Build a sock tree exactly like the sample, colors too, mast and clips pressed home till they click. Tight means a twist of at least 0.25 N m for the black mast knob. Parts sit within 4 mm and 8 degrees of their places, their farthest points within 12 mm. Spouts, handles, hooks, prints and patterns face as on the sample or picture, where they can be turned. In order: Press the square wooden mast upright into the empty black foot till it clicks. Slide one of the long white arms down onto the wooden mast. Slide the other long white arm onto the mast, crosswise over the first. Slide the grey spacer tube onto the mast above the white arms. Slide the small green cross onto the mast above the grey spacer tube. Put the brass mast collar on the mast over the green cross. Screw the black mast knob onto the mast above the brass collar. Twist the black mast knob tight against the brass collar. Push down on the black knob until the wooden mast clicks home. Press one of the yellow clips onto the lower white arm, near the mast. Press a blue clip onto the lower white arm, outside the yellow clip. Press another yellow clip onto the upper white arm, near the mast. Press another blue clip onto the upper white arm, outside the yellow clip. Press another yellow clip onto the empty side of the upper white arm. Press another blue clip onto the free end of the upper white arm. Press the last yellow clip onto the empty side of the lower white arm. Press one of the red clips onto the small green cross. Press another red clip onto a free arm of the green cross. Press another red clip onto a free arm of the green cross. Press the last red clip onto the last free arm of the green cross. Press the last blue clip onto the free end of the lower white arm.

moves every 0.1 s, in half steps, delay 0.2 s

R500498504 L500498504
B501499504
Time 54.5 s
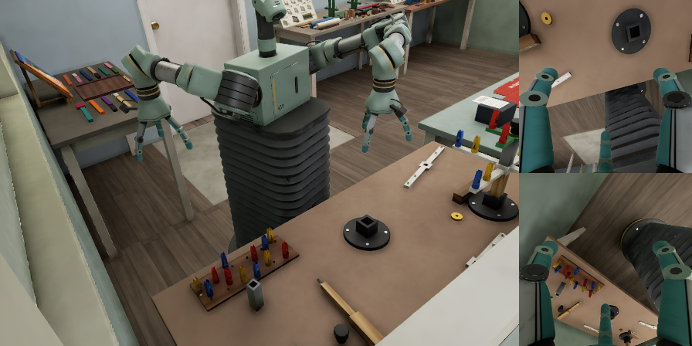C533 R418624490500600500569500573142t500418647i571541647m429541647e478577461 L577638497500600500431500428142t500582647i571459647m429459647e602580563

B503496514
B506491529
B509486543
R500498498 B513483555
B515480565
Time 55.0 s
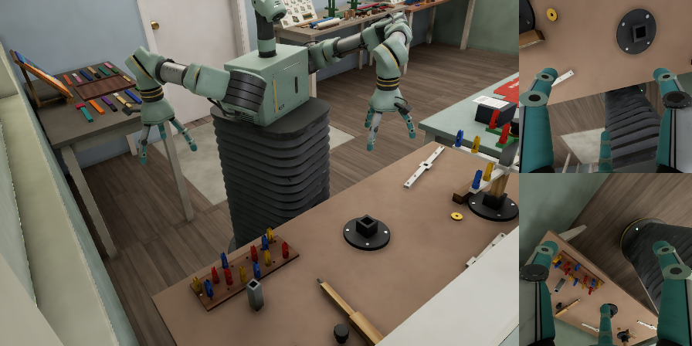C533 R423624484500600500565500576142t500418647i571541647m429541647e483578458 L581638499500600500435500424142t500582647i571459647m429459647e602580565

B517478573
B518477578
B518477579
L498496504 B517478577
B516479572
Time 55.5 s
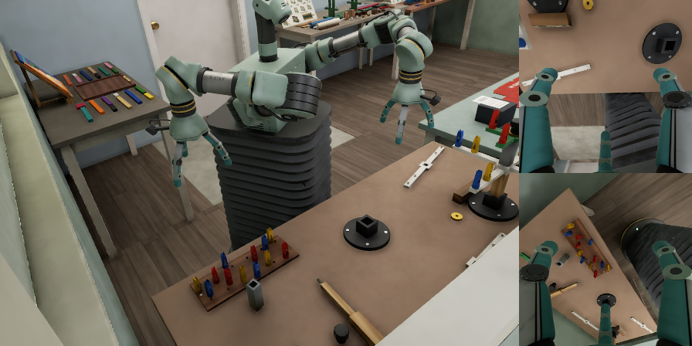C533 R454624452500600500541500591142t500418647i571541647m429541647e521578444 L603638510500600500458500409142t500582647i571459647m429459647e604580581

B515481565
B513483555
B510487542
B506491528
B503496514
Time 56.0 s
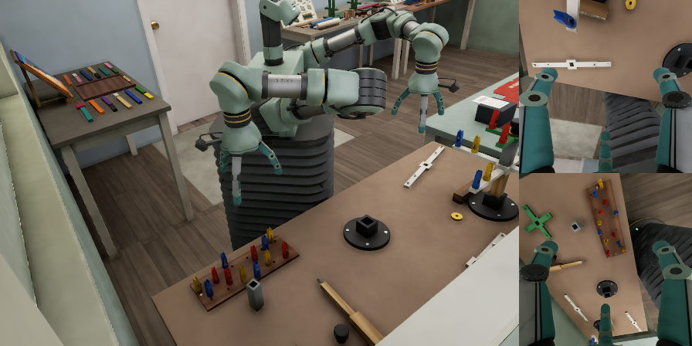C533 R482624436500600500522500598142t500418647i571541647m429541647e547577442 L616638523500600500478500403142t500582647i571459647m429459647e603580592

B500502493
R506498499 L504502502 B499505485
B498505485
hold
hold
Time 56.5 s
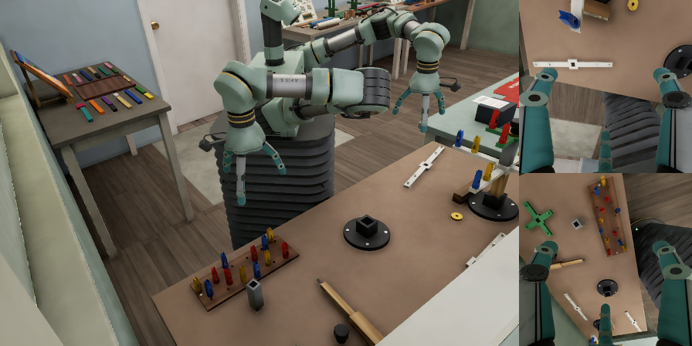C533 R481624437500600500524500597142t500418647i571541647m429541647e548578442 L616639522500600500476500403142t500582647i571459647m429459647e604580592

hold
hold
hold
hold
hold
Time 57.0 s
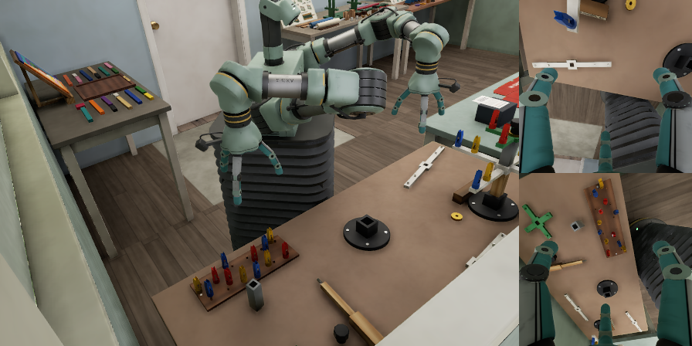C533 R480624437500600500524500597142t500418647i571541647m429541647e548578442 L615638522500600500476500403142t500582647i571459647m429459647e603580592

hold
hold
hold
hold
hold
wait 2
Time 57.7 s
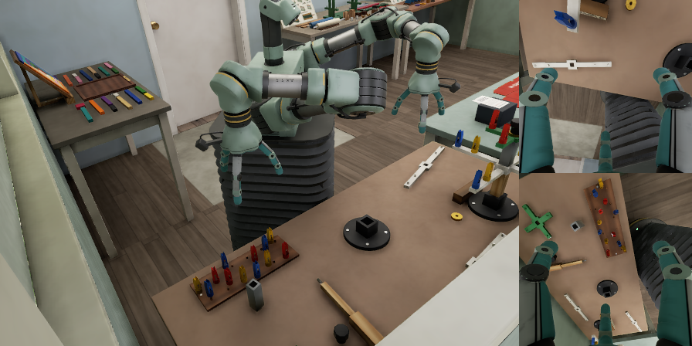C533 R480624437500600500524500597142t500418647i571541647m429541647e548578442 L615638522500600500476500403142t500582647i571459647m429459647e604580592

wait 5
R496496504
R497494506
hold
hold
hold
R519516488500508500500t500503500i497498500m503498500
R539536473500518500500t500512500i490494500m510494500
R564558459500528500500i490494500m510494500
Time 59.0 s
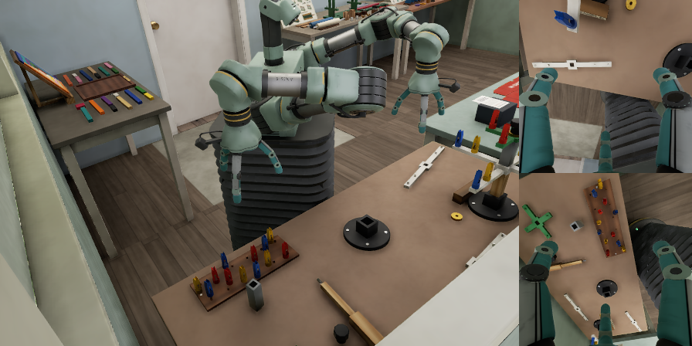C533 R480623437500600500524500597142t500418647i571541647m429541647e548577442 L615638522500600500476500403142t500582647i571459647m429459647e604580592

R577570451500532500500t500510499i491495499m509495499
R585576446500536500500t500507500i491495500m509495500
R587576446498536498500t500506500i490495500m510495500
R587576446498536498500t500505500i490494500m510494500e550624529
R585576446498536498500t500506500i490494500m510494500e546616533
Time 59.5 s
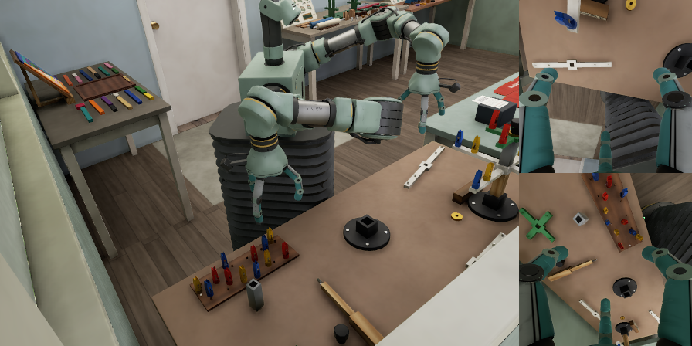C533 R497639426499600501546500589111t500435647i554531647m446531647e561600444 L615638522500600500476500403142t500582647i571459647m429459647e604580592

R584578444500538498500t500507500i490494500m510494500e541604540
R586578444500538498500t500508500i490494500m510494500e535582544
R588578444498536498500t500509500i490494500m510494500e529574543
R587576446498536500500t500509500i490494500m510494500e527568545
R585578446498536500500t500509500i489494500m511494500e518568538
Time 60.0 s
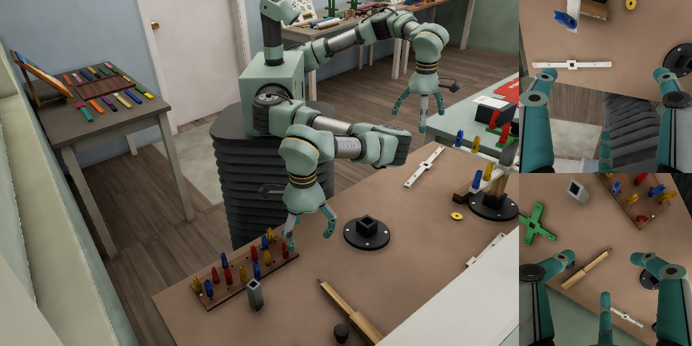C533 R516656414500600501569500573081t500446647i539523647m461523647e569621452 L615638522500600500476500403142t500582647i571459647m429459647e604580592

R583574448498536498500t500510500i494497500m506497500e510568531
R573568454498532498500t500512500i495497500m505497500e502562522
R560558461498528498500t500512500i497498500m503498500e496558515
R540542475500518500500t500503500i495497499m505497499e493548509
R521530488500512498500t500512496i482489493m518489493
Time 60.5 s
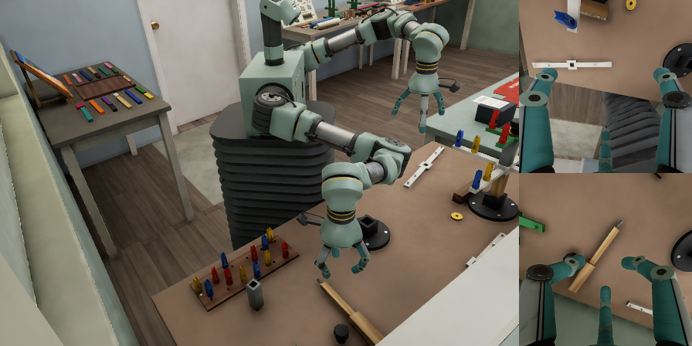C533 R533672403500600500584500554054t500462647i529517647m471517647e571634458 L615638522500600500476500403142t500582647i571459647m429459647e603580592

R508516497t500503499i497498499m503498499
Rt500513497i489494496m511494496
R498498502498500500500t500499502i509505503m491505503
Rt500498502
hold
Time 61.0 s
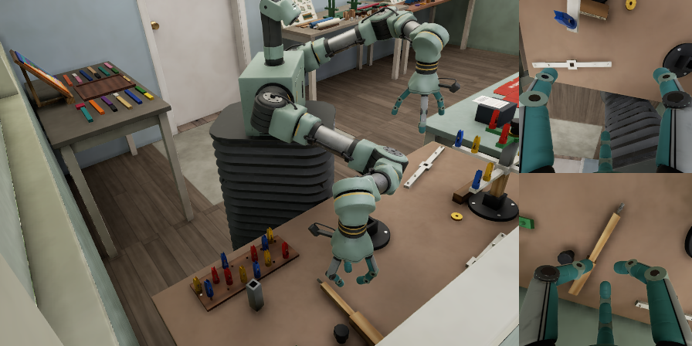C533 R536677401500600501587499549030t500473645i518511644m482510644e569639459 L615638522500600500476500403142t500582647i571459647m429459647e603580592

Rm496503501
Rt500499500
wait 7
R490516503
R482534504
R477548507e486542504
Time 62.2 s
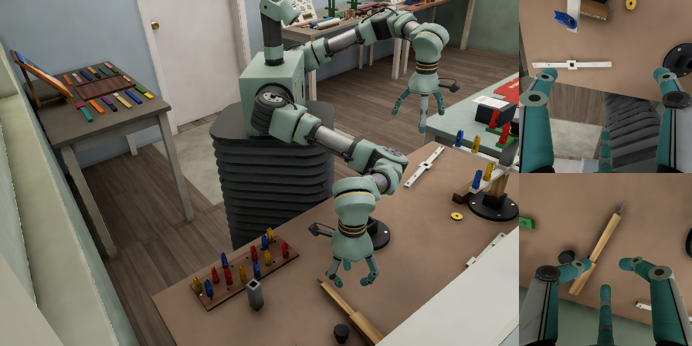C533 R536677401500600500587500549047t500468647i527515646m473516646e569639459 L615638522500600500476500403142t500582647i571459647m429459647e604580592

R479548506e491532505
R485538506
R492528503
R496514502
R498504502
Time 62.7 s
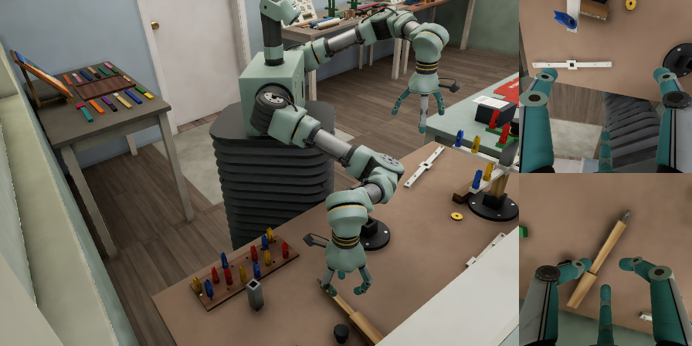C533 R533686402500600500587500549047t500468647i527515646m473516646e567645460 L615638522500600500476500403142t500582647i571459647m429459647e603580592

hold
hold
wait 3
R498518502
R498540502
R498556502
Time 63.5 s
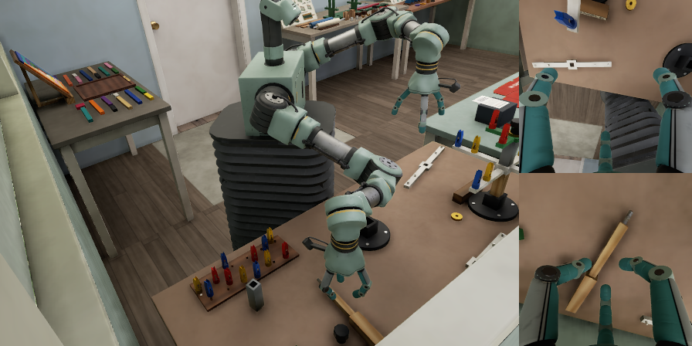C533 R533688402500600500587500549047t500468647i527515646m473516646e567647460 L615638522500600500476500403142t500582647i571459647m429459647e603580592

R498554502
R498542502
R498530504
hold
hold
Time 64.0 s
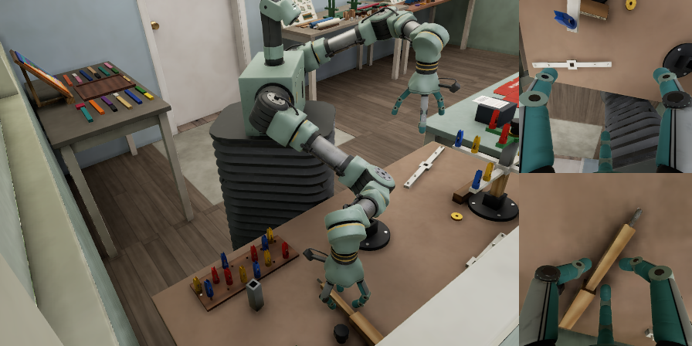C533 R532698402500600500587500549047t500468647i527515646m473516646e563657462 L615638522500600500476500403142t500582647i571459647m429459647e603580592

R500498502
hold
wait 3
Rt500505500i496498500m504498500
hold
Rt500505500i496498500m504498500
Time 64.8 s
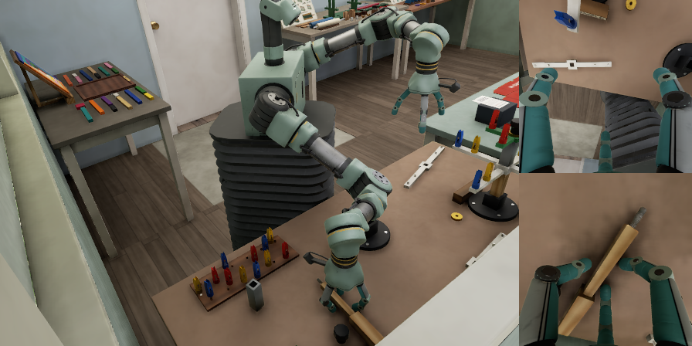C533 R533701402500600500587500549047t500468647i527515646m473516646e562659463 L615638522500600500476500403142t500582647i571459647m429459647e604580592

Rt500505500i496498500m504497500
Rt500505500i496498500m504497500
Rt500505500i496498500
Rt500505500i496498500m504498500
Rt500505500i496498500m504498500
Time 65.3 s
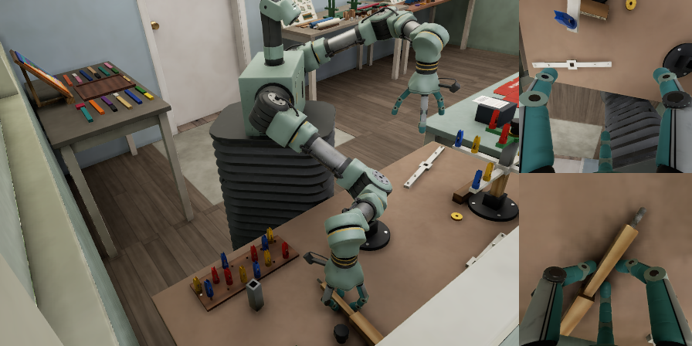C533 R533701402500600500587500549031t500478647i521512646m479512646e562659463 L615638522500600500476500403142t500582647i571459647m429459647e603580592

Rt500505500i496498500m504498500
Rt500501500i496497500m504498500
Ri496497500m500499500
Rt500499499i496496500m499500500
Ri495496500
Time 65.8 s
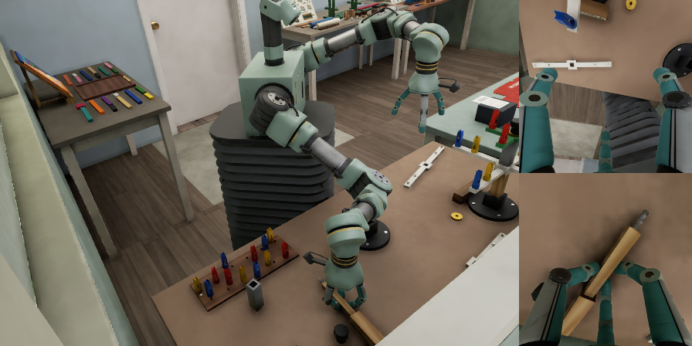C533 R533701402500600500587500549023t500481647i517511647m483510647e562659463 L615638522500600500476500403142t500582647i571459647m429459647e603580592

Ri495496500
Ri494496499
Rt500513495i486491491m515491493
Rt500525487i474483478m528483481
Rt500533479i468478467m535480470
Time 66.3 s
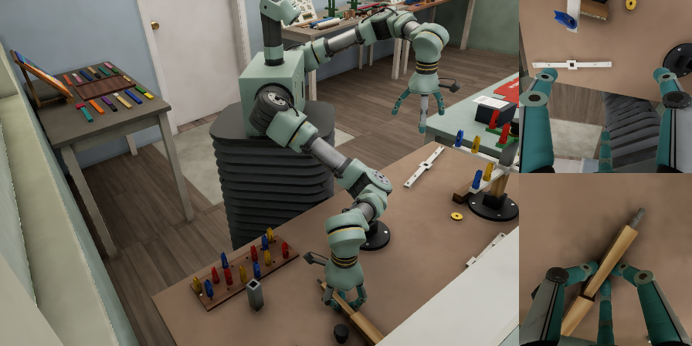C533 R533701402500600500587500549020t500479647i511508648m483510647e562659463 L615638522500600500476500403142t500582647i571459647m429459647e603580592

Rt500531480i473480471m527482474
Rt500531480i472479472m526481475
hold
hold
R500472504504504502500
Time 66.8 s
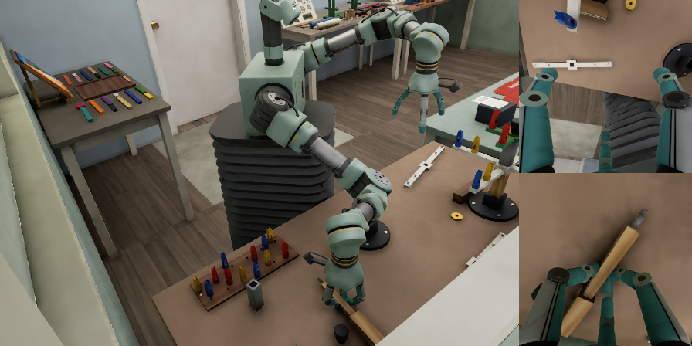C533 R533701402500600500587500549008t500482646i503507643m493508642e562659463 L615638522500600500476500403142t500582647i571459647m429459647e603580592

R503448510508510503500
R510426521521522510500
R518418536536536514500
R530412553550550516500
R536408568560560515500e527344469
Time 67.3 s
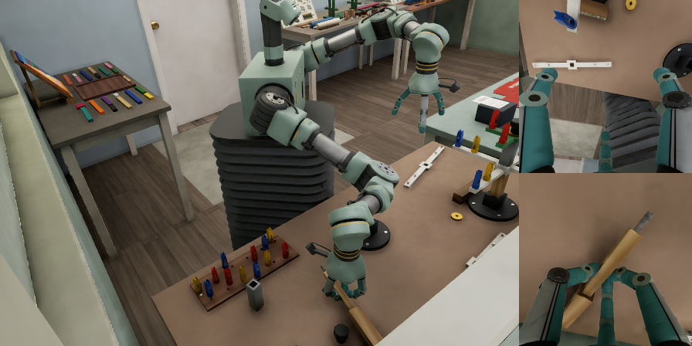C533 R534693404497600508591500542008t500482646i503507643m493508642e565652461 L615638522500600500476500403142t500582647i571459647m429459647e604580592

R541408580566562513500e512328464
R544410588569562506500e494324464 Le500502496
R545414592570560500500e473328461
R545418596570560492500e453338457
R545420598569560486500e435348455
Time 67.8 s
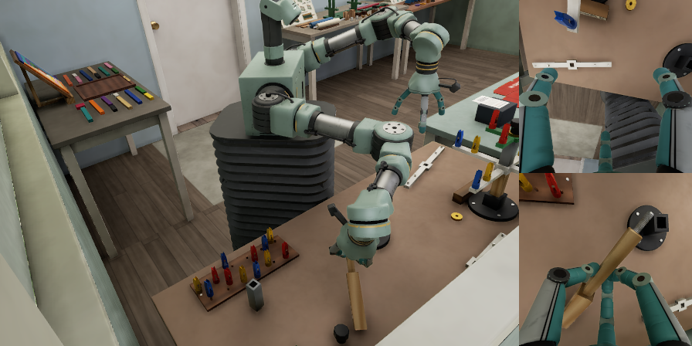C533 R542674421501585552600499499008t500482646i503507643m493508642e570619454 L615638522500600500476500403142t500582647i571459647m429459647e604580592

R545420600568560480500e429372460
R546422602567560472500e423392462
R546422604565560467500e428416468
R546424602560560461500e430434470
R543428600556560460500e430448470
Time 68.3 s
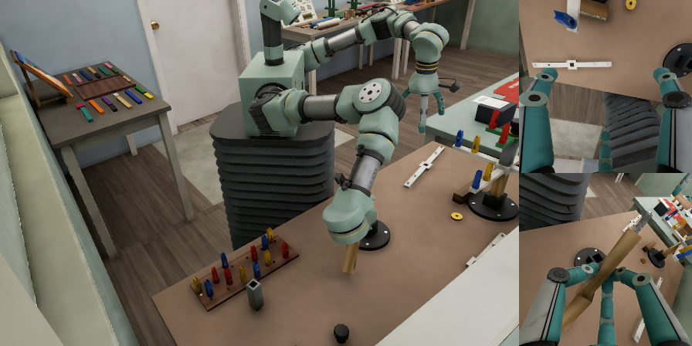C533 R552657442539549578590499456008t500482646i503507643m493508642e558587446 L615638522500600500476500403142t500582647i571459647m429459647e603580592

R538438590546556461500e436466469
R533452577536548466500
R522478552521532475500
R511500527511518487500
R503510510i474478471
